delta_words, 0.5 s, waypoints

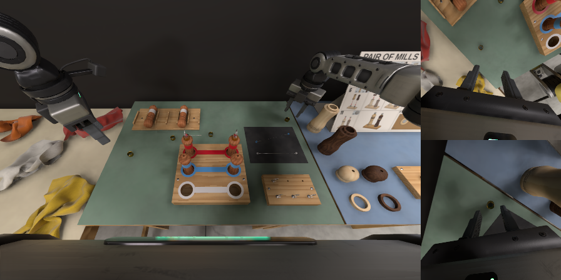R 360 429 455, 0 100 0, 71 0 -70, 42. L -290 290 228, 0 100 0, 64 0 -77, 50. Base. Head 0 55. Camera 487, 0 82 57, 100 0 0

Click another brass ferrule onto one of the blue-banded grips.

R left 1 down 46 near 1 tipaway 0 L right 0
